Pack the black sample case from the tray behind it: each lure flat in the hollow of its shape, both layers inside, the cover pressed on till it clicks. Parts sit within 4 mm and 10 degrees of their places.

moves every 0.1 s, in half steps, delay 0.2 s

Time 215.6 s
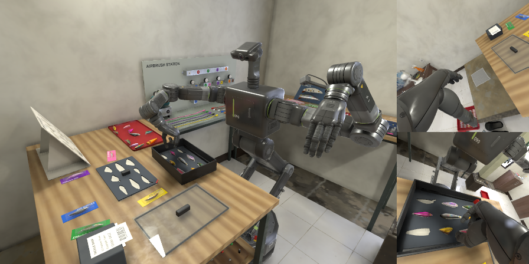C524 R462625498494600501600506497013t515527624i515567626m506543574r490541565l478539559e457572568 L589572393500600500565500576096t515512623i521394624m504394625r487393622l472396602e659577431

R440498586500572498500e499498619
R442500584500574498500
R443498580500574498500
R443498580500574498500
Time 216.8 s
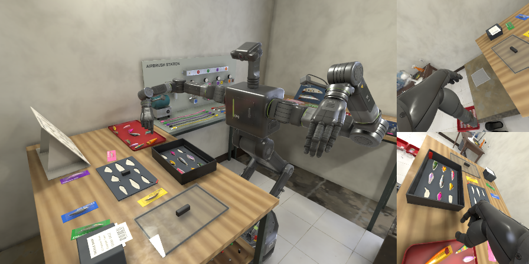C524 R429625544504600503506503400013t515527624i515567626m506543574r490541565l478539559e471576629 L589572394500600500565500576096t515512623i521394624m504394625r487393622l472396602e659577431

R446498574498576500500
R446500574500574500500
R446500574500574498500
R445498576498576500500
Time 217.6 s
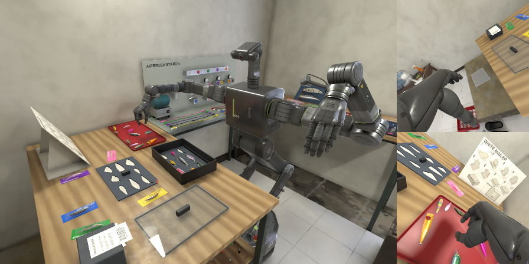C524 R408625574505600495416501445013t515527624i515567626m506543574r490541565l478539559e483581643 L589572394500600500565500576096t515512623i521394624m504394625r487393622l472396602e659577431

R441512582500574502500
R438518583500572502500
R438522585500570502500
R438528585500568500500
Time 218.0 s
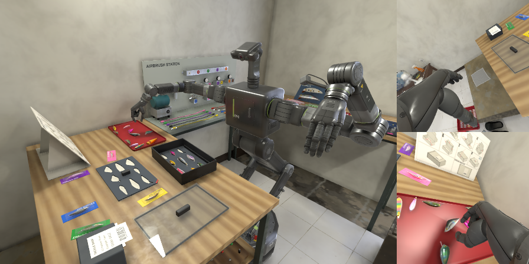C524 R396627591502600492400501493013t515527624i515567626m506543574r490541565l478539559e483581643 L589572394500600500565500576096t515512623i521394624m504394625r487393622l472396602e659577431

R436534587500564500500
R433542589500562502500e463492464
R438542583500554502500e462490460
R446536571500542502500
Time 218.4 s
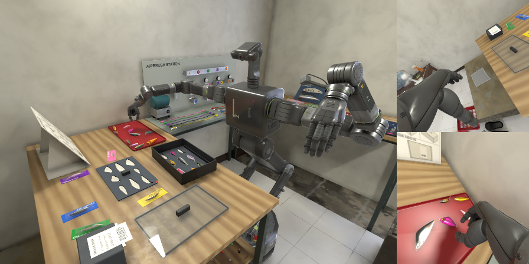C524 R382635611497600492409501542013t515527624i515567626m506543574r490541565l478539559e477580637 L589572394500600500565500576096t515512623i521394624m504394625r487393622l472396602e659577431

R464524547500526502500
R482512522502512500500
R497502506502504500500
hold
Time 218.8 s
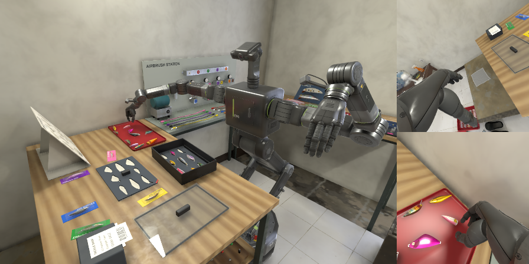C524 R374640621495600492420501560013t515527624i515567626m506543574r490541566l478539559e472579631 L589572394500600500565500576096t515512623i521394624m504394625r487393622l472396602e659577431

hold
hold
hold
R499500496
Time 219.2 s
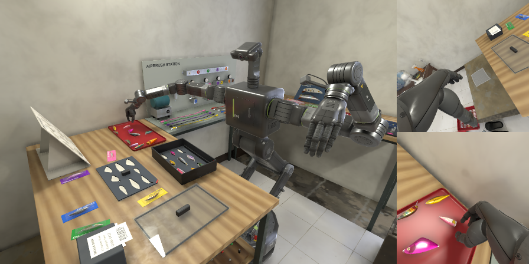C524 R374640621495600493420500561013t515527624i515567626m506543574r490541566l478539559e472579631 L589572394500600500565500576096t515512623i521394624m504394625r487393622l472396602e659577431

R499500494
hold
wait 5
R481506491505492497500
R464516486511484494500
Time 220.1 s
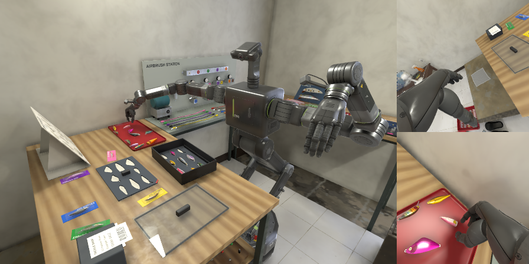C524 R374640621495600493420500561013t515527624i515567626m506543574r490541566l478539559e472579630 L589572394500600500565500576096t515512623i521394624m504394625r487393622l472396602e659577431

R462530484511484492500
R472538487509488495500
R485534494
R496526499502498500500t500502500i500496499
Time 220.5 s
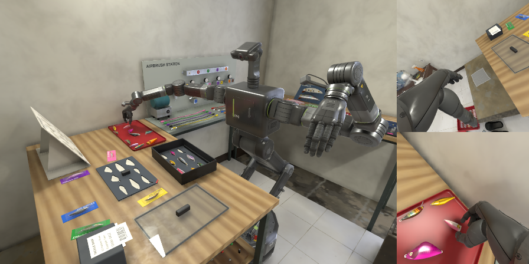C524 R368645619500600498415501553013t515527624i515567626m506543574r490541566l478539559e465581620 L589572394500600500565500576096t515512623i521394624m504394625r487393622l472396602e659577431

R502514502t500504500i500494500
R502508500t500504500
Rt500504500i500495500
R500500498t500504500i501494500
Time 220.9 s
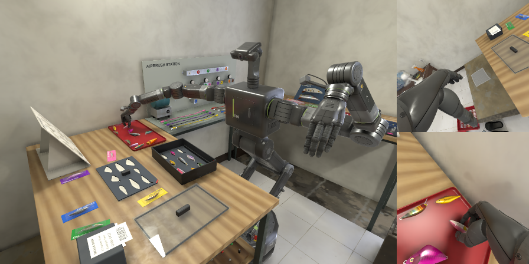C524 R367650619500600500414500552009t515530624i515563626m506543574r490541566l478539559e464583618 L589572394500600500565500576096t515512623i521394624m504394625r487393622l472396602e659577431

Rt500499500i500496499
Rt501504499i501494498m500500499
Rt501509497i501491496m501500497r500500497l501500497
Ri501493497
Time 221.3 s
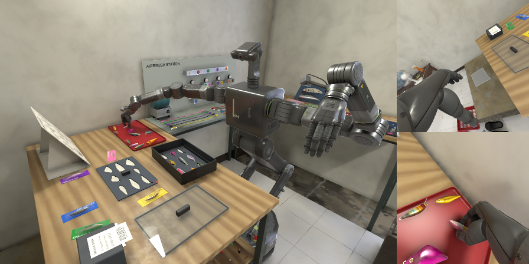C524 R367650618500600500415500552007t515530625i515560626m506543574r490541566l478539559e464583618 L589572394500600500565500576096t515512623i521394624m504394625r487393622l472396602e659577431

R500496500t501510498i501492498m500500497r500500497
R500480500t501509498m500500497r500500497l501500498
R503456496500498500500m500500497l501500498
R510426487500484500500
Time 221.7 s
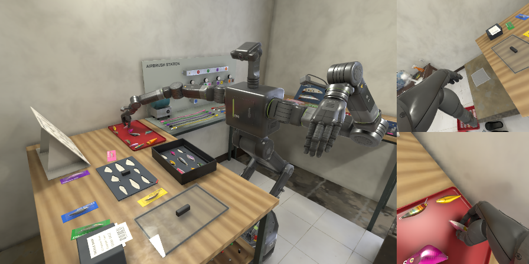C524 R367650618500600500414500552005t515532624i516560625m506543571r490540562l479539557e464583618 L589572394500600500565500576096t515512623i521394624m504394625r487393622l472396602e659577431

R522406475500470500500m500500497r500500497l500500498e528466551
R540406454500452500500
R553426435500442500500m500500497r500501497l500500498
R561448423500434500500
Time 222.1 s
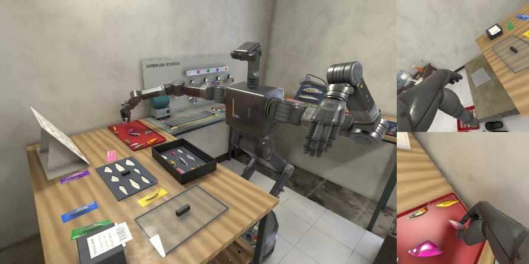C524 R370635615500600500408500539005t515532624i516560626m507544567r490540559l479539554e470577627 L589572394500600500565500576096t515512623i521394624m504394625r487393622l472396602e659577431

R563468419500432498500m500500497l500501498
R566482417498428498500
R563492421498426498500m500501498r499501499l500501499
R561496423498426498500
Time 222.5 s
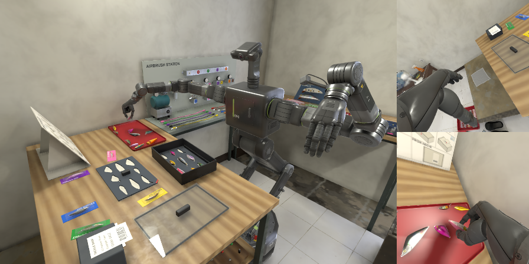C524 R382626600500600501400500495005t515532624i516560626m507544564r490541557l479540552e477578637 L589572394500600500565500576096t515512623i521394624m504394625r487393622l472396602e659577431

R559498424498424498500
R557500424498424500500
R554502428498424500500
R554500429498424498500
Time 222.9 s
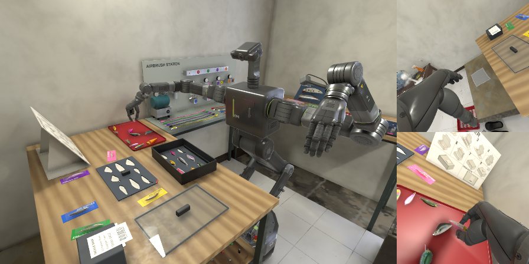C524 R394625585500600500415500447006t515532624i516560626m507545563r490542556l478541551e479579639 L589572394500600500565500576096t515512623i521394624m504394625r487393622l472396602e659577431

R554500429500422498500
R554500429500422498500e476488474
R553500433498424498500e472486469
R551500433498424498500e470484461
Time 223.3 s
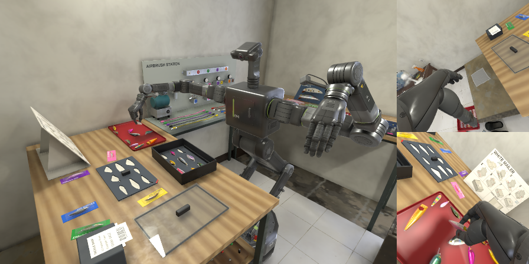C524 R406625569500600501460501408006t515532624i516560626m507545563r490542556l478541551e476578636 L589572394500600500565500576096t515512623i521394624m504394625r487393622l472396602e659577431

R551500433498424500500
R551498433500422500500
R553500433500422500500
R553500433500424500500
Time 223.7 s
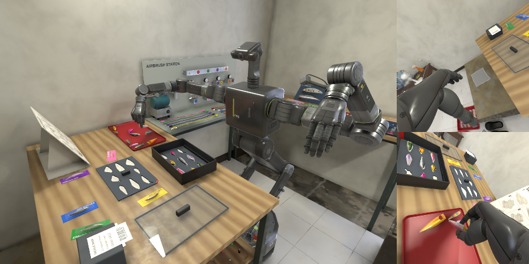C524 R415625557500600500505500400006t515532624i516560626m507545563r490542556l478541551e469576627 L589572394500600500565500576096t515512623i521394624m504394625r487393622l472396602e659577431

R553500433500424498500e463492427
R553500433500424498500e466490422
R553500433500424500500e468492418
R555500432498424500500e473490415
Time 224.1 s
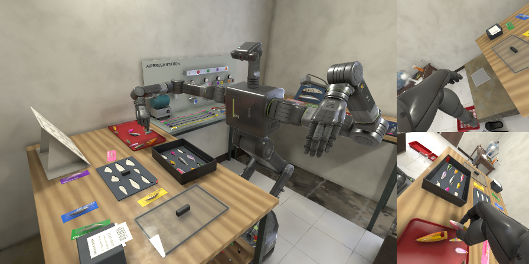C524 R427625542501600501560500420006t515532624i516560626m507545563r490542556l478541551e462574613 L589572394500600500565500576096t515512623i521394624m504394625r487393622l472396602e658578431

R555504432500426500500
R558504430500424498500
R558506428500426500500
R558508426500428500500
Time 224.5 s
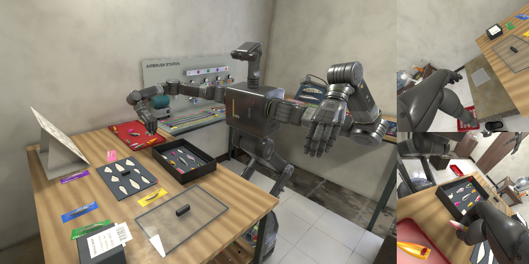C524 R436626530500600500590500456006t515532624i516560626m507545563r490542556l478541551e457573595 L589572394500600500565500576096t515512623i521394624m504394625r487393622l472396602e659577431

R560508424500428500500e498500394
R565512421500428498500e506498386
R568512418500430500500e514498385
R568514416498436500500e522502388
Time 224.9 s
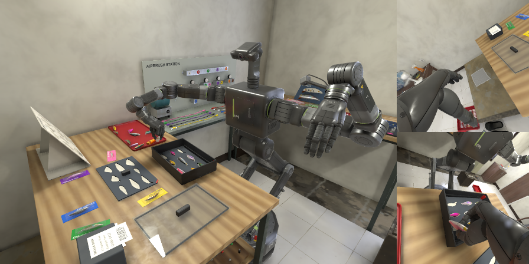C524 R448628515500600501600500505006t515532624i516560626m507545563r490542556l478541551e456574574 L589572393500600500565500576096t515512623i521394624m504394625r487393622l472396602e659578431

R570518416498440500500e529508391
R560516428500452500500e531510404
R547512443500464500500e530508424
R527506470498482500500
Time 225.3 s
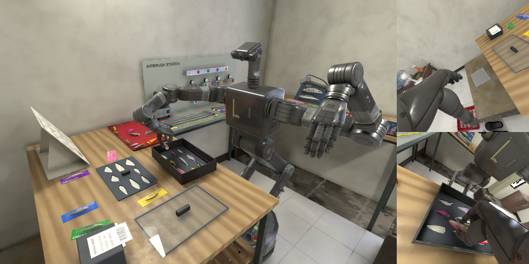C524 R462631497501600500588499547006t515532624i516560626m507545563r490542556l478541551e461575552 L589573393500600500565500576096t515512623i521394624m504394625r487393622l472396602e659577431

hold
hold
R499498504500500500500
hold
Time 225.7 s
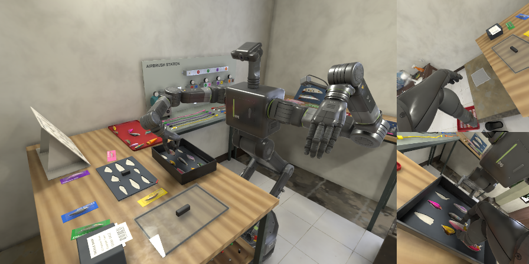C524 R466633491501600500582499557006t515532624i516560626m507545563r490542556l478541551e463575547 L589572393500600500565500576096t515512623i521394624m504394625r487393622l472396602e659577431

hold
B500496500
B499483501
R497498506 B498467501
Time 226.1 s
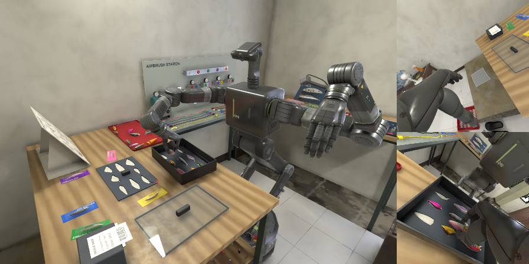C524 R466633491501600500582499558006t515532624i516560626m507545563r490542556l478541551e463575547 L589573393500600500565500576096t515512623i521394624m504394625r487393622l472396602e658577431

B497456501
B497455501
B498463501
B499478501
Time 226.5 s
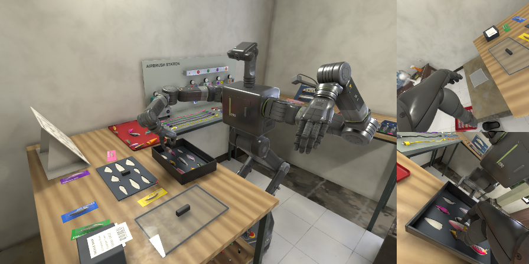C524 R457633504501600500582499558006t515532624i516560626m507545563r490542556l478541551e453575561 L581572406500600500565500576096t515512623i521394624m504394625r487393622l472396602e649577444

hold
hold
hold
hold
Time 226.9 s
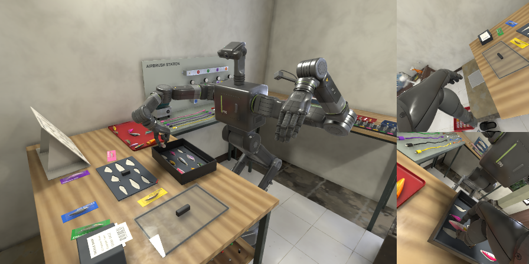C524 R454632509501600500581499558006t515532624i516560626m507545563r490542556l478541551e451575564 L577573412500600500565500576096t515512623i521394624m504394625r487393622l472396602e646578450

hold
hold
hold
hold
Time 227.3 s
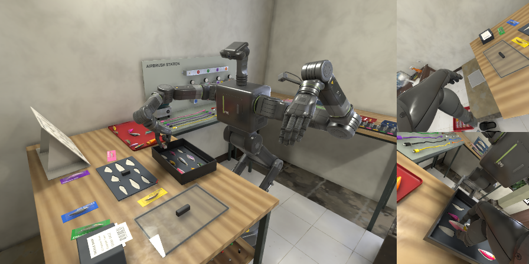C524 R453633509501600500582499558006t515532624i516560626m507545563r490542556l478541551e450575565 L577572412500600500565500576096t515512623i521394624m504394625r487393622l472396602e646577449

hold
hold
hold
hold
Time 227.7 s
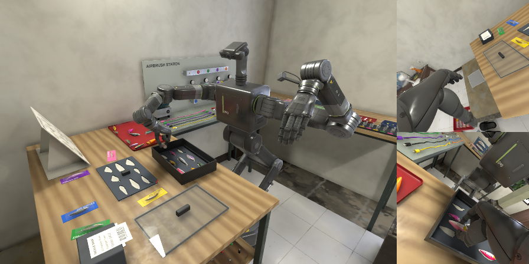C524 R454632509501600500581499558006t515532624i516560626m507545563r490542556l478541551e450575565 L577573412500600500565500576096t515512623i521394624m504394625r487393622l472396602e646578449

hold
hold
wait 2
R501498504
R501498506
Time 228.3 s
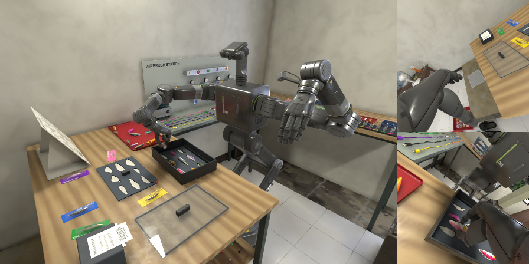C524 R453633509501600500581499558006t515532624i516560626m507545563r490542556l478541551e450575565 L577572412500600500565500576096t515512623i521394624m504394625r487393622l472396602e646577449

hold
hold
hold
R499522504
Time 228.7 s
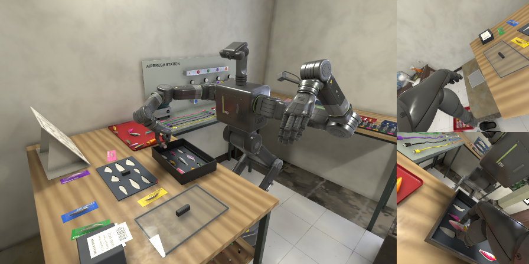C524 R453632510501600500582499558006t515532624i516560626m507545563r490542556l478541551e450575565 L577572412500600500565500576096t515512623i521394624m504394625r487393622l472396602e646577449

R497546504
R497562504500500502500
R500558502
R502548502
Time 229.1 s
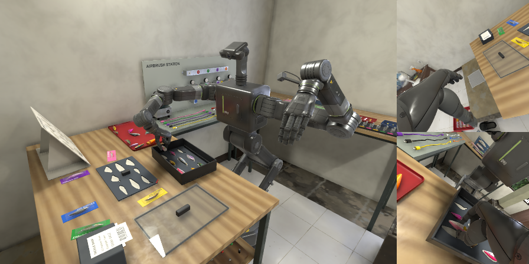C524 R453640510500600500582500558006t515532624i516560626m507545563r490542556l478541551e450580565 L577572412500600500565500576096t515512623i521394624m504394625r487393622l472396602e646578449

R502532502t500507498i501494498r500501499l500501500e503512494
R500516502t500502499i500498499r500501500
R500506502498500500500t500499500i500501500r500499500l500499500
R499502504t500499500i500501500r500499500l500499500
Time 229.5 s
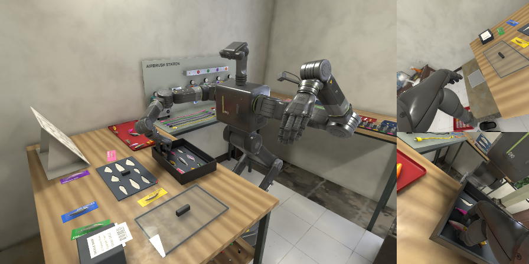C524 R453648510500600500581500558006t515531624i515560626m507545563r490543556l478542551e451583564 L577572412500600500565500576096t515512623i521394624m504394625r487393622l472396602e646577449

R499500504t500498500i500502500
Rt500498500i499502500
Rt500497500i499503500
Rt501499500
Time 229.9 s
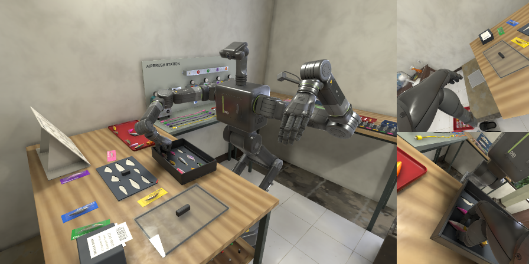C524 R453648510500600500581500558009t515529624i515562626m507545563r490542556l478541551e450583564 L577572412500600500565500576096t515512623i521394624m504394625r487393622l472396602e646577449

R500484502i500501500
R499460504t500501500
R485434516500506500500i500501500m500500503r500499502l501500502
R464420537502518500500m500500505r500499506l501499503e484458540
